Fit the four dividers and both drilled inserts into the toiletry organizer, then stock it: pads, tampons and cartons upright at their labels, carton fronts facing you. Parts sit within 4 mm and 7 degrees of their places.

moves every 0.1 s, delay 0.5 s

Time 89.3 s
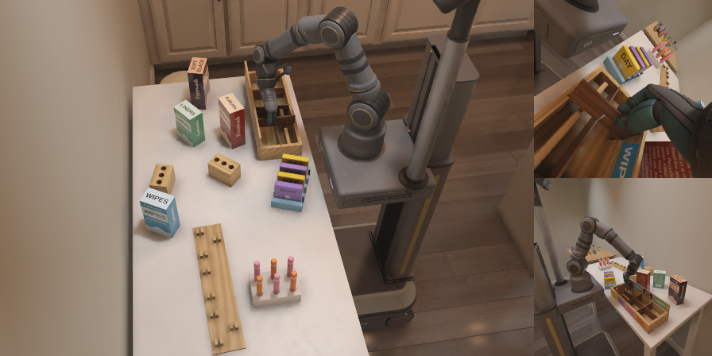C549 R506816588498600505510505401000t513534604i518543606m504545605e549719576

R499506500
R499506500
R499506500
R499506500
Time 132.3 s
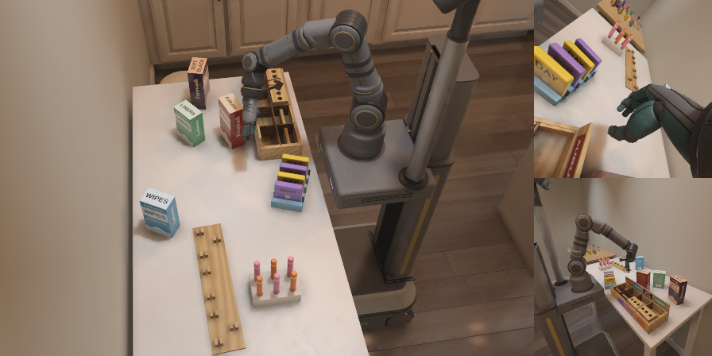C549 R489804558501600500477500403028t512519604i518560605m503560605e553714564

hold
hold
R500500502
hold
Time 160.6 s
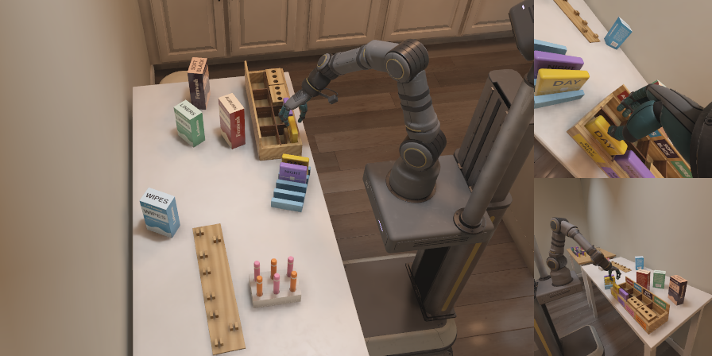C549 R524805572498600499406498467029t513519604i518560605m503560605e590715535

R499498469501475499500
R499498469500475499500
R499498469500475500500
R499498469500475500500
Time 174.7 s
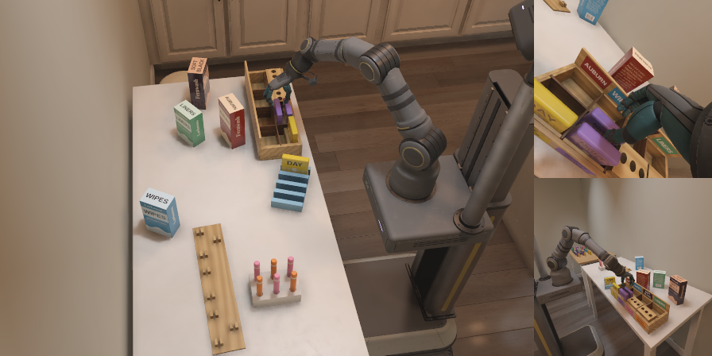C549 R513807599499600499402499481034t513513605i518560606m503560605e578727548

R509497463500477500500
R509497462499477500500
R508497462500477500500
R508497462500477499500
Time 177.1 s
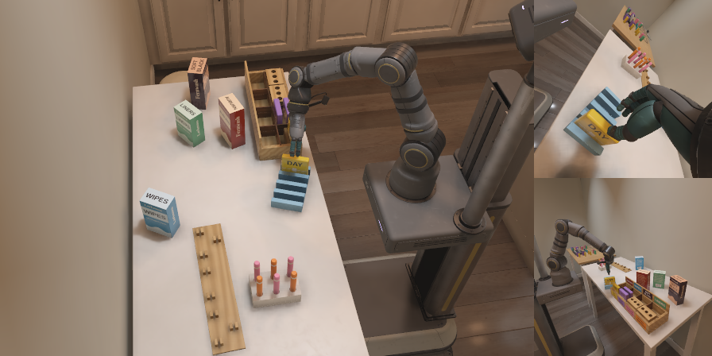C549 R526806545500600499479499402030t513518605i518560606m503560605e584718535

R500512500
R500508501
R500505501
hold
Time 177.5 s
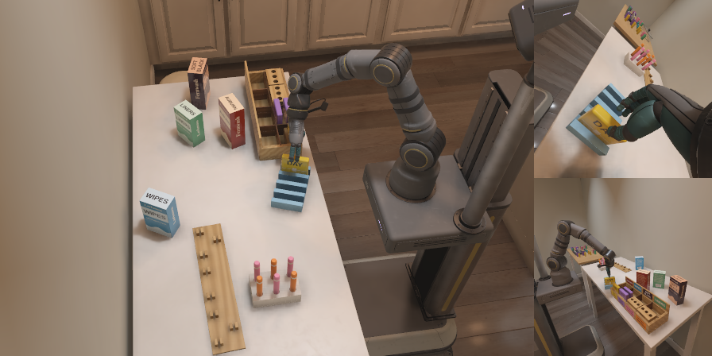C549 R526813545500600499479499402030t513518605i518560606m503560605e580720537

hold
hold
Rt500503500i500495500m500497500
Rt500506500i500493500m500494500
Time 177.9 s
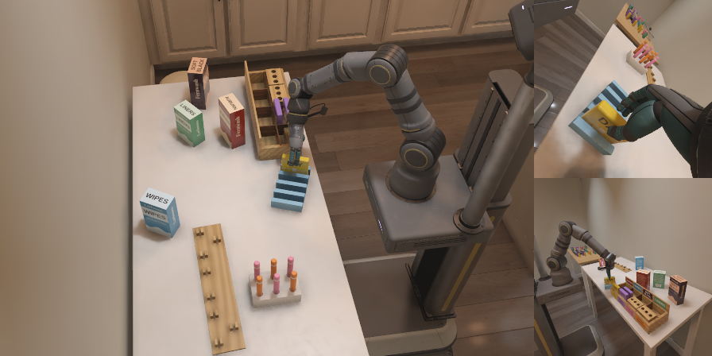C549 R526816545500600499479499402030t513518605i518560606m503560605e579721538

Ri500492500
Rt500506500i500492500m500494500
Rt500505500i500492500m500494500
Rt500500499i499498499m500494500
Rt500505498i499495498m500499499
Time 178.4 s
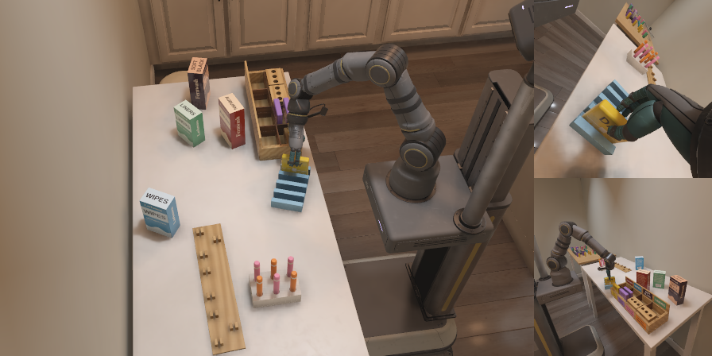C549 R526816545500600499479499402024t513520605i518557606m503557606e579721538

R499500500t501510497i499493497m500499498
Rt501515496i500491497
Rm501497498
Rm501497499
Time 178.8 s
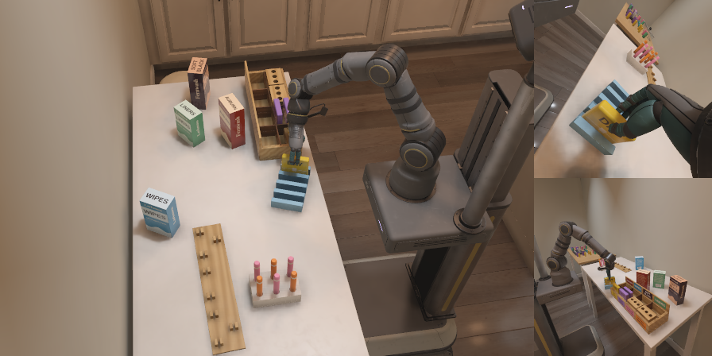C549 R526816545500600499479499402017t513522605i518551607m503552606e579721538

Ri499491497
hold
hold
R500488500
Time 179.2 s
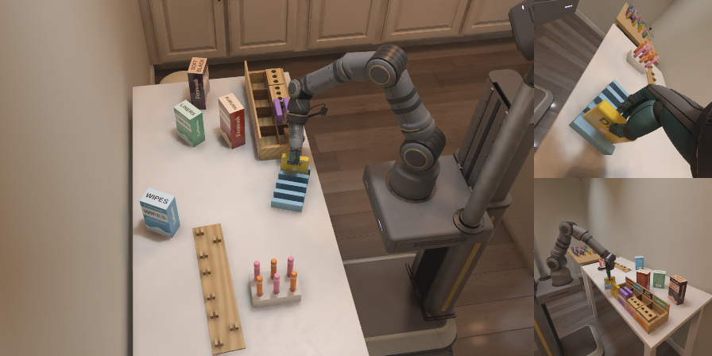C549 R526816545500600499479499402016t513523604i518551606m503552605e579721538

R500475500
R500462500
R499457501500501500500
R497457506500507500500
R496460512500513500500
R495468518500519500500
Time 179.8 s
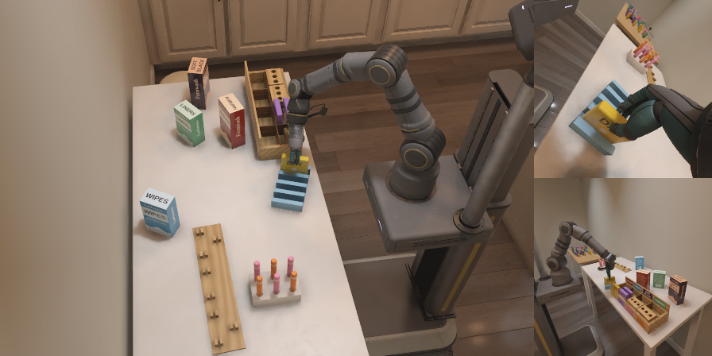C549 R526815545500600499479499402016t512523604i518551606m504552605e580720537

R494475521500521500500
R493481522500523500500
R492484522500523499500
R492487522500524500500
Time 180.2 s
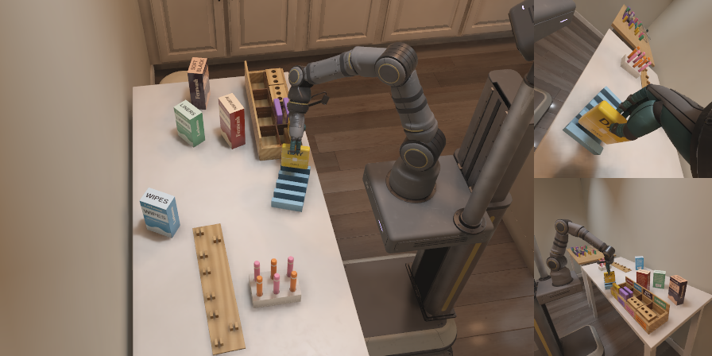C549 R525801546500600500476500403016t512523604i518551606m504552605e586716534

R493488523500524500500t503513497
R493489523500524500500
R493489523500524500500
R493490523500524500500
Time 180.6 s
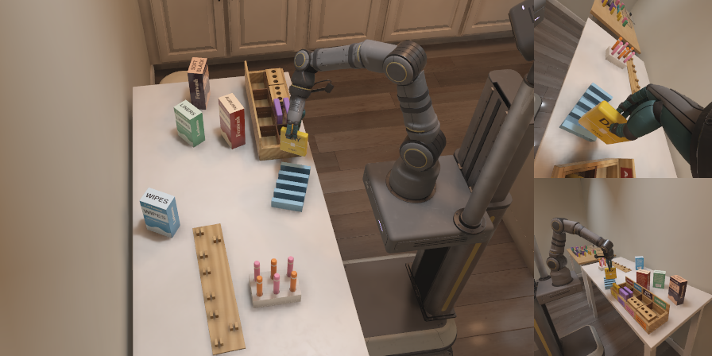C549 R524793552500600500454500411016t512523604i518551606m504552605e589715533

R493491523500524500500
R493491522500523500500
R493492522500523500500
R493492522500523500500
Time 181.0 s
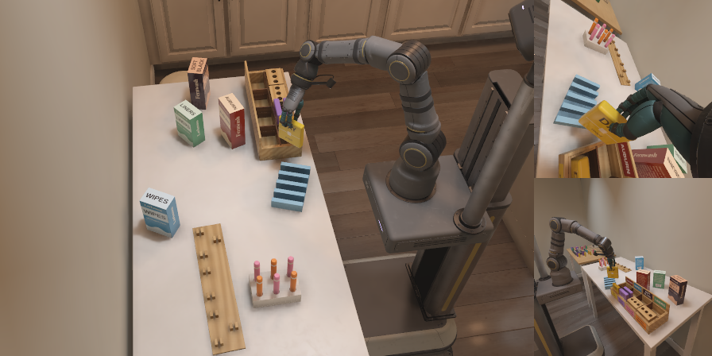C549 R521789560500600499432500427016t513523605i518551606m504552605e591714533

R493494522500524500500
R493498523500524500500
R493503522500523500500
R494513518500519500500
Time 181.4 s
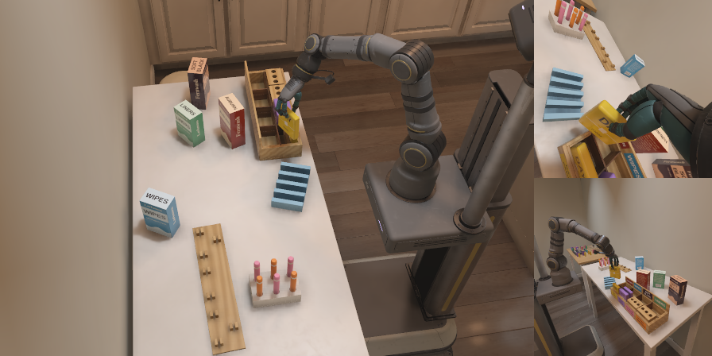C549 R519786567500600499415500448016t513523605i518551606m504552605e593714532

R495522513500514500500
R497530508
R499534504501504500500
R500531501
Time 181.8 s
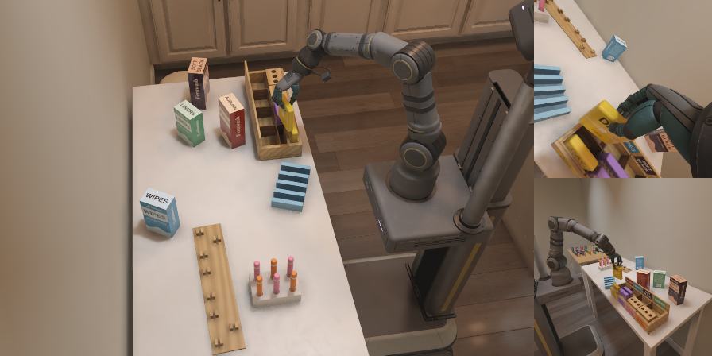C549 R517785574500600499404500473016t513523605i518551606m504552605e593713532

R500525500
R500515499
hold
hold
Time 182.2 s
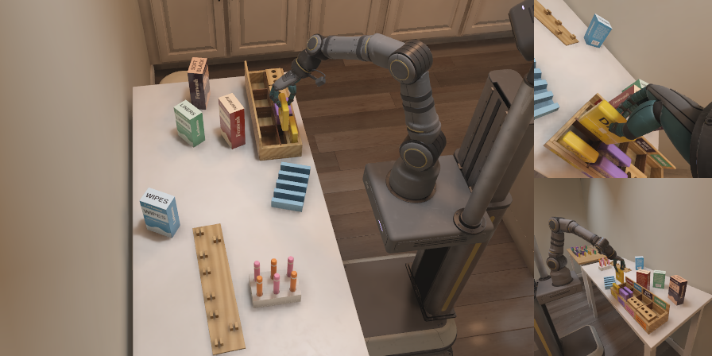C549 R515792579500600498401500488016t513523605i518551606m504552605e590715534

R499500500
hold
hold
R500501500
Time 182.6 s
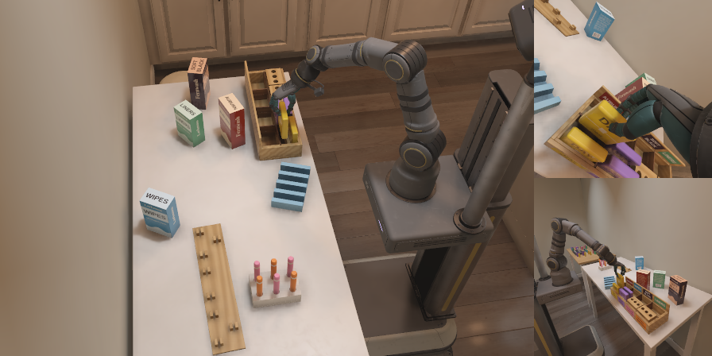C549 R516799579500600499401500488016t513523605i518551606m504552605e589716535

R500503500500499500500
R500505500
R499506500500499501500
R499506500500499501500
R499506500
R500507500
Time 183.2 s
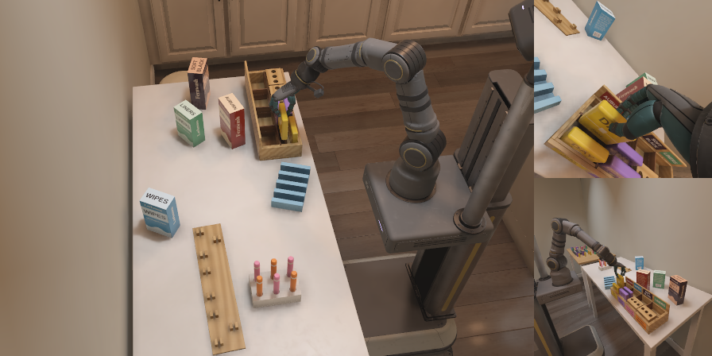C549 R516800579500600499401500488016t513523605i518551606m504552605e588716535

R500507500
R500508500
R499507500
R499507500
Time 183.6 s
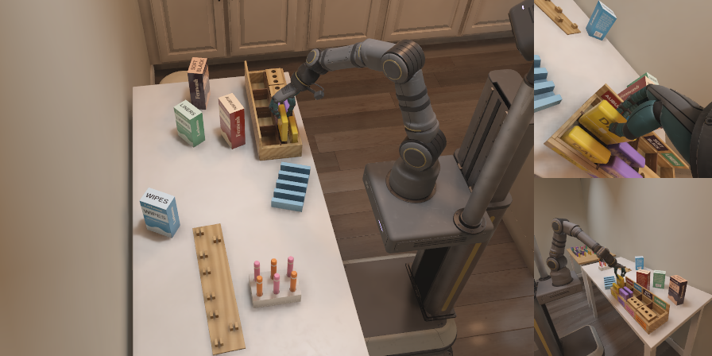C549 R515802579499600499401499487016t513523605i518551606m504552605e588716536

R499507500
R500507500
R500508500
R500508500
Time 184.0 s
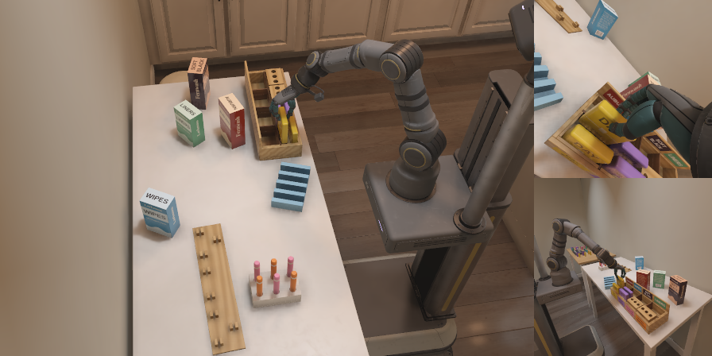C549 R516805579499600499401499487016t513523605i518551606m504552605e587717537

R500508500
R500507500
R500507500
R499507500
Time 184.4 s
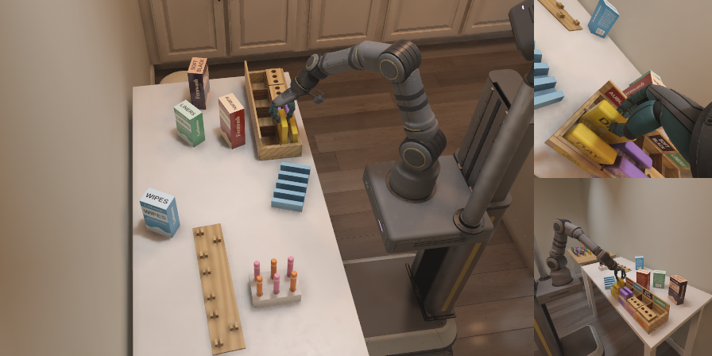C549 R516807579499600499401499487016t513523605i518551606m504552605e586717538

R499507500
R499507500
R500507500
R500507500
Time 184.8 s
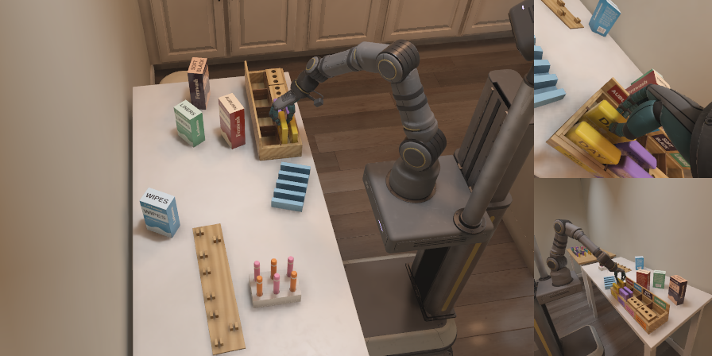C549 R516809579499600499401499487016t513523605i518551606m504552605e585718539

R500507500
R500506500
R500507500
R500507500
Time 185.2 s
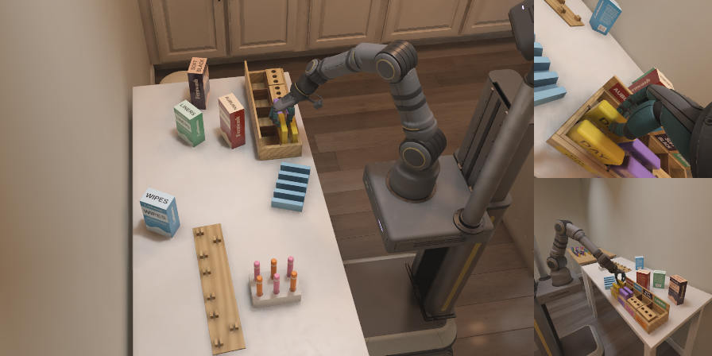C549 R515812579499600499401499487016t513523605i518551606m504552605e584719540

R499506500
R499504500
hold
hold
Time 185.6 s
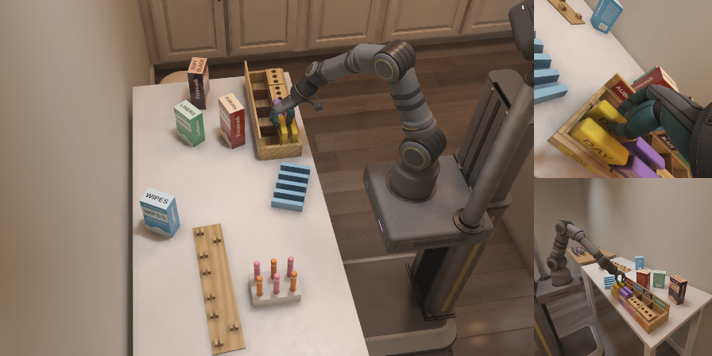C549 R516814579499600499401499487016t513523605i518551606m504552605e584719541

hold
hold
Rt500508498i500495498m500498499
Rt500501500i500499500m500499500
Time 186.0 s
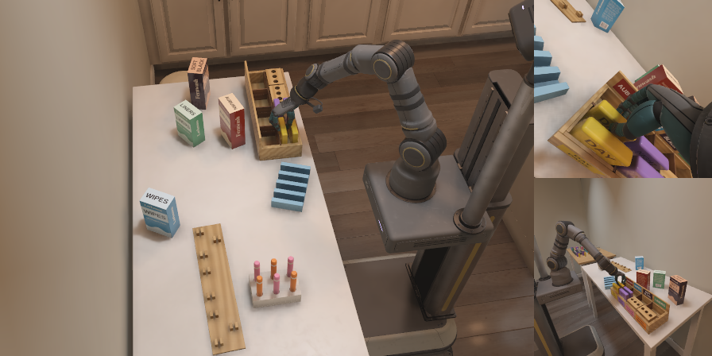C549 R515816579499600499401499487016t513523605i518551606m504552605e583720541

Rt500499500i500501500m500501500
Rt500498500i500501500m500502500
Rt500498500i500502500m500503500
Rt500497500i500503500m500503500
Rt500496500i500504500m500503500
Rt501495500i500503500
Rt501495500i500501500
Rt501495500
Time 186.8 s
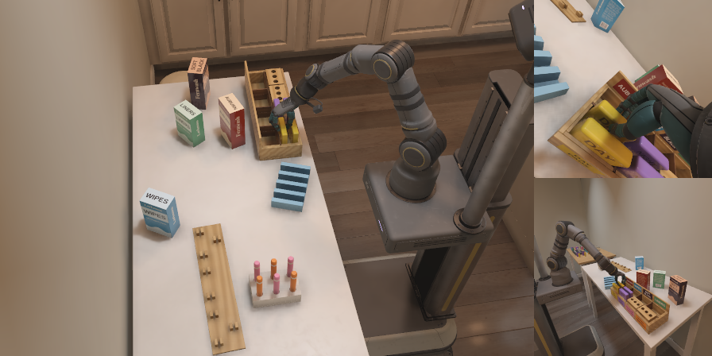C549 R515816579499600499401499487019t513522605i518553606m504554605e583720541

hold
Rt500494500
hold
hold
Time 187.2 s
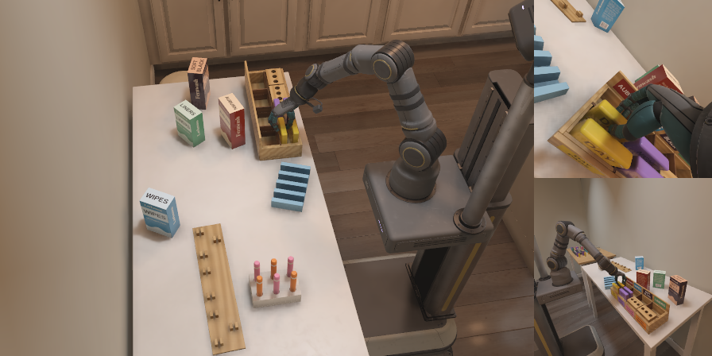C549 R515816579499600499401499487024t513520604i518557606m504557605e583720541

R501488500t500492501i500505500m500502500
R500478499i500504499
R499470497500500500500t500492501m500502500
R498471491
R496473477t500504500i499500500
R494476462t500506500
R493479447t500506499
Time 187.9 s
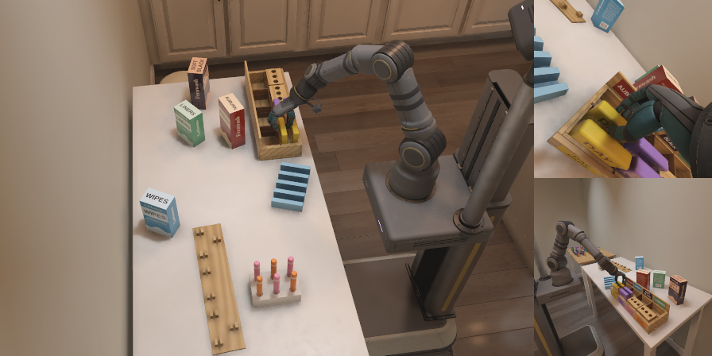C549 R515813579499600499401499487030t513516604i518559606m504558605e584719540

R492483437
R491487432
R491489430500499500500
R490491429
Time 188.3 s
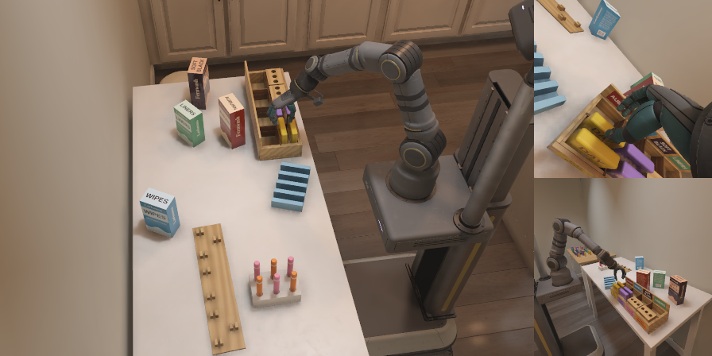C549 R514804573499600499401499487032t513515605i518560605m504559605e588715535

R491492429
R491493429
R491494429
R490494429
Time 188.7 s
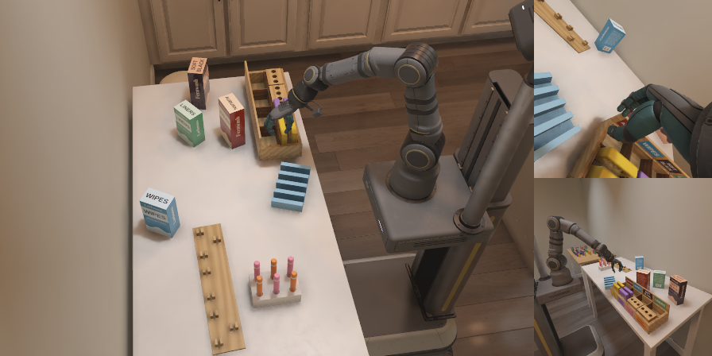C549 R512799552500600499401500487029t513518604i517560605m504559605e596712526

R490494428
R490495428
R490495428499499500500
R491495429
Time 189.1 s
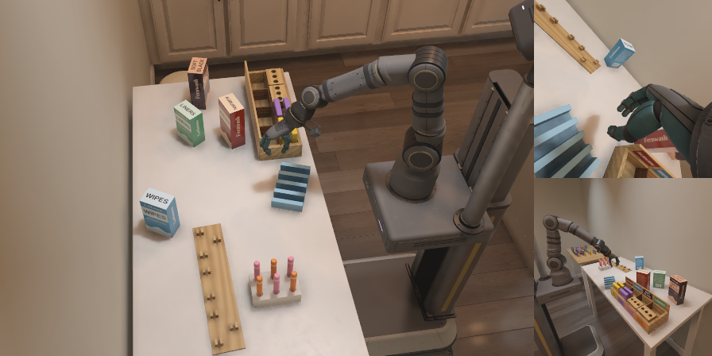C549 R509797529500600500401500486029t513518604i517560605m504559605e601710521

R491495429
R491496429
R491496429
R491497429
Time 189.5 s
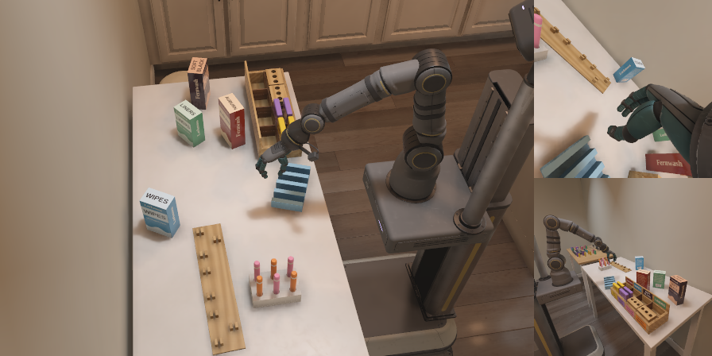C549 R506795505500600500401500486029t513518604i517560605m504559605e600710518

R491497429
R491498429
R491500429
R491502431
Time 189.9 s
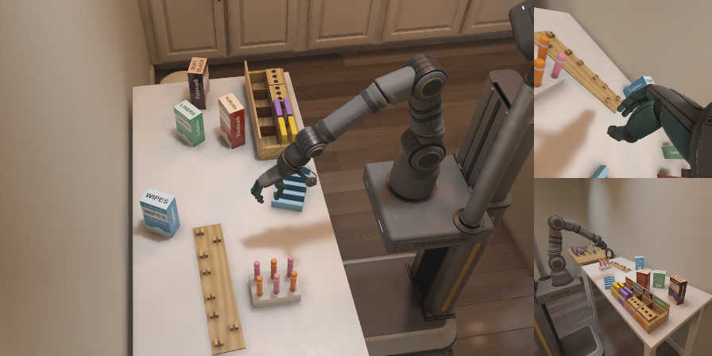C549 R504794482501600500401501485029t513518604i517560605m504559605e594712514

R492505435
R493508444499499500500
R494511454
R496513468
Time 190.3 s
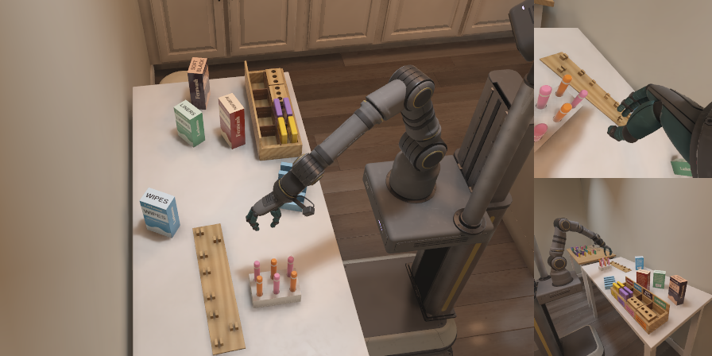C549 R501793459500600500401501485029t513518604i517560605m504559605e586716506

R497514480
R498510491
R499506497
hold
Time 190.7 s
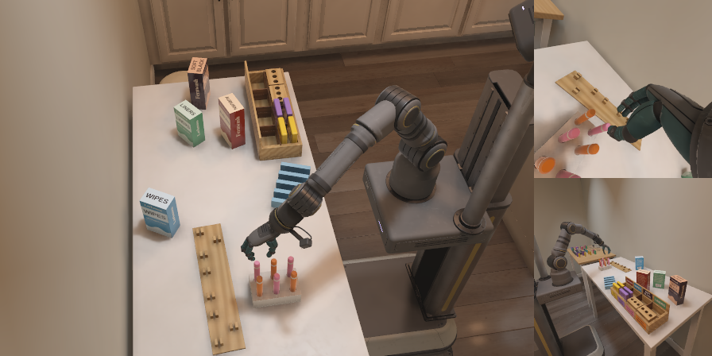C549 R498796439501600500401501485029t513518604i517560605m504559605e578723496

hold
hold
hold
hold
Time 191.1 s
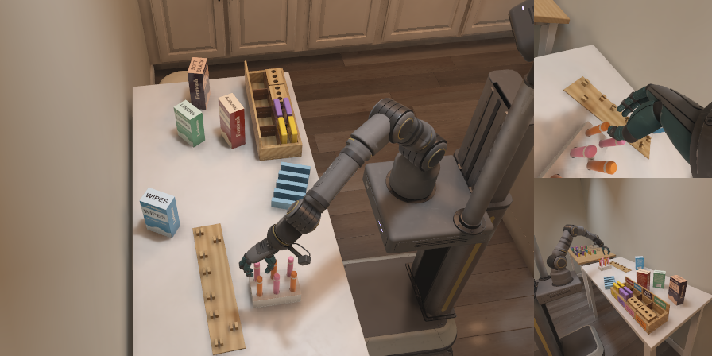C549 R498799433501600500401500485029t513518604i517560605m504559605e576726493

R500499502
hold
R500499503
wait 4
R500509501
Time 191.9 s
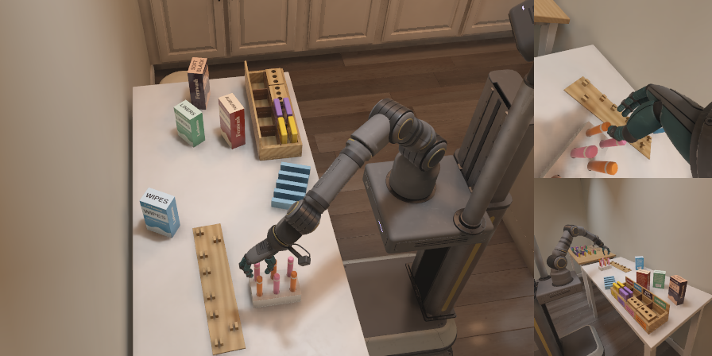C549 R498800434500600499401500485029t513518604i517560605m504559605e576726493

R501517501
R501524502501500500500
R500522501
R500520501
R500516501
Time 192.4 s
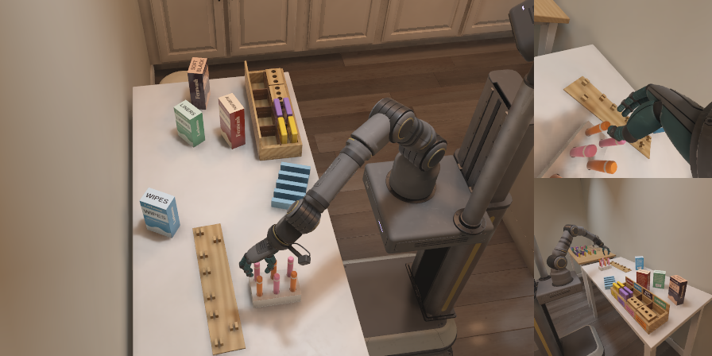C549 R498800434500600499401500485029t513518604i517560605m504559605e576726493

R500512501
R500508501
hold
hold
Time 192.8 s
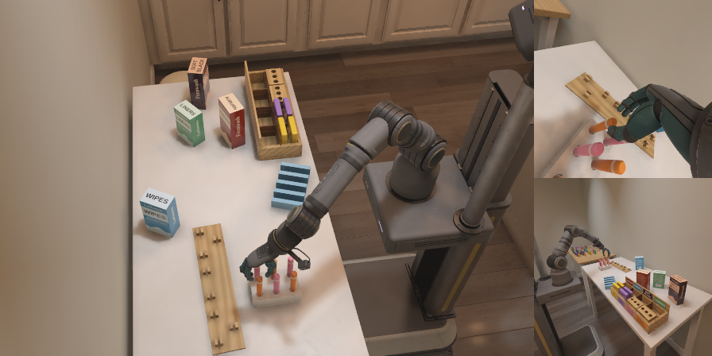C549 R498807434500600500401500485029t513518604i517560605m504559605e575728491

hold
hold
Rt499503500i500495500m500495500
hold
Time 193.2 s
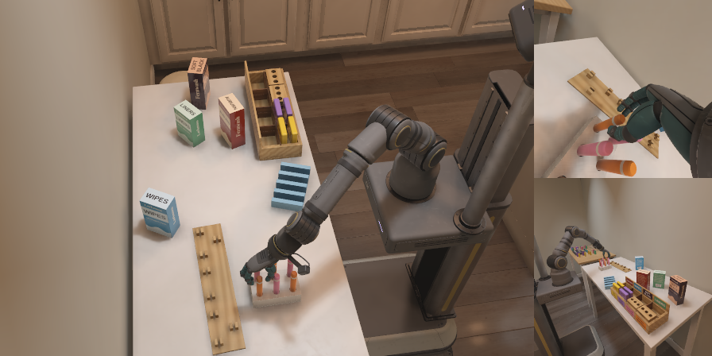C549 R498811434500600500401500485029t513518604i517560605m504559605e574729490

Ri500495500m500495500
Rt500503501i500495500m500495500
Rt500503501i500495500m500495500
Rt500504500i500495500m500495500
Rt500505500i500495500m500495500
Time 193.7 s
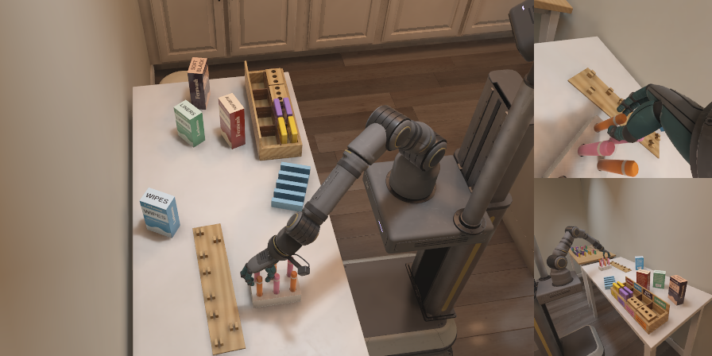C549 R498811434500600500401500485024t513520604i517557605m504556605e574729490

Rt500506500i500495500m500495500
Rt500501500i500494500
Rt500504499i500498499m500499499
Rt501509497i500496498m500498498
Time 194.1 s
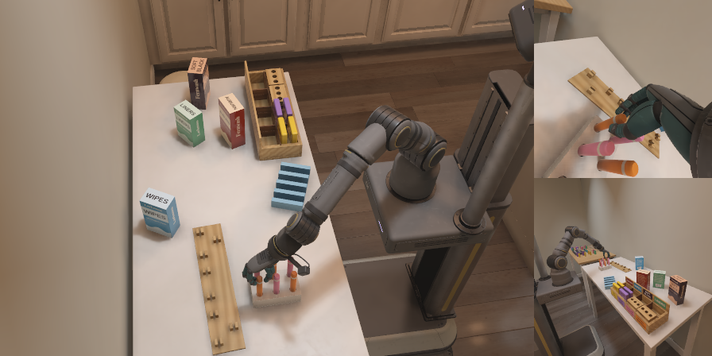C549 R498811434500600500401500485016t513523605i517552605m504551605e574729490

Rt501513496i500496497
Rt501511497i500495498
Rt501510497i500493497m500495498
hold
